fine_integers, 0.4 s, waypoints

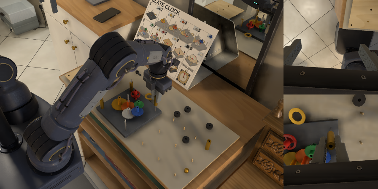R 506 -199 104, 0 0 -100, 1 -100 0, 15. L 364 340 338, 0 0 -100, 0 -100 0, 110. Base. Camera -46 -748 914, 46 53 -71, 76 -65 1
50615,-19854,10413,31406,186,-22,1511,36400,34017,33820,31413,-1,-33,11000,0,0,0

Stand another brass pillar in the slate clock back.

50612,-19907,7046,31420,185,-12,11,36384,34038,33820,31416,-1,-17,11000,12,25,2
